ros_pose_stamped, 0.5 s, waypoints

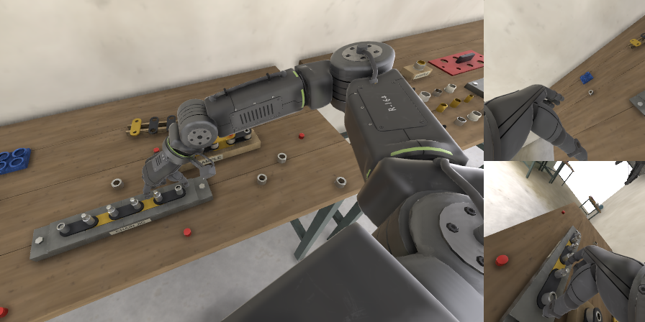R 450 -48 62, 10 -1 -99, 18 98 1, 52, tips 13 -5 104, 13 83 105, 6 36 57, -9 35 49, -19 34 45. L 476 402 302, 0 0 -100, -100 0 0, 81, tips 13 10 103, 18 -89 104, 3 -90 105, -11 -90 102, -24 -88 86. Base. Head -33 51. Camera 117 -40 526, 52 -34 -78, -54 -84 0
right_pose: {position: {x: 0.4504, y: -0.0482, z: 0.0623}, orientation: {x: 0.091, y: 0.994, z: 0.000, w: 0.051}}
right_gripper: {position: 0.0522}
right_thumb: {thumb_x: 0.0130, thumb_y: -0.0051, thumb_z: 0.1042}
right_index: {index_x: 0.0127, index_y: 0.0831, index_z: 0.1052}
right_middle: {middle_x: 0.0056, middle_y: 0.0363, middle_z: 0.0570}
right_ring: {ring_x: -0.0086, ring_y: 0.0352, ring_z: 0.0494}
right_little: {little_x: -0.0186, little_y: 0.0340, little_z: 0.0447}
left_pose: {position: {x: 0.4756, y: 0.4015, z: 0.3018}, orientation: {x: 0.707, y: -0.707, z: 0.000, w: 0.001}}
left_gripper: {position: 0.0806}
left_thumb: {thumb_x: 0.0126, thumb_y: 0.0104, thumb_z: 0.1033}
left_index: {index_x: 0.0177, index_y: -0.0890, index_z: 0.1043}
left_middle: {middle_x: 0.0034, middle_y: -0.0895, middle_z: 0.1052}
left_ring: {ring_x: -0.0105, ring_y: -0.0901, ring_z: 0.1021}
left_little: {little_x: -0.0237, little_y: -0.0879, little_z: 0.0857}
base: {forward: 0.0000, left: 0.0000, turn_left: 0.000}
head: {pan: -0.574, tilt: 0.895}

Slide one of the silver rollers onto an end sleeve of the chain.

right_pose: {position: {x: 0.4395, y: -0.1343, z: 0.1069}, orientation: {x: 0.133, y: 0.990, z: -0.002, w: 0.039}}
right_gripper: {position: 0.0525}
right_thumb: {thumb_x: 0.0131, thumb_y: -0.0054, thumb_z: 0.1042}
right_index: {index_x: 0.0127, index_y: 0.0832, index_z: 0.1052}
right_middle: {middle_x: 0.0056, middle_y: 0.0364, middle_z: 0.0614}
right_ring: {ring_x: -0.0085, ring_y: 0.0348, ring_z: 0.0538}
right_little: {little_x: -0.0181, little_y: 0.0334, little_z: 0.0478}
left_pose: {position: {x: 0.4757, y: 0.4016, z: 0.3017}, orientation: {x: 0.707, y: -0.707, z: -0.001, w: 0.001}}
base: {forward: 0.0004, left: -0.0001, turn_left: 0.000}
